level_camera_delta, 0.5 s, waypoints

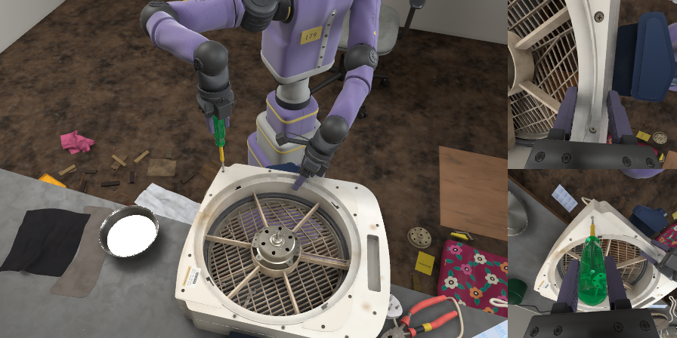R -80 619 619, 0 100 0, 85 0 53, 27. L 115 808 602, -40 90 -17, 26 29 92, 34. Camera 1636, 0 78 62, 100 0 0

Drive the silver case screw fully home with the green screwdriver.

R499505502499500500473 L500500499498500500468
